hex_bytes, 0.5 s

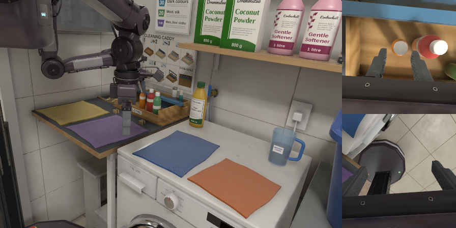R -109 277 647, 0 100 0, 19 0 -98, 110. L -138 346 1285, 24 93 29, 77 0 -64, 41. Base. Camera 1321, 3 35 94, 100 -8 0

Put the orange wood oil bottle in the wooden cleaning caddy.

8078018038008008000007DE800A0A8008008009F9800800800
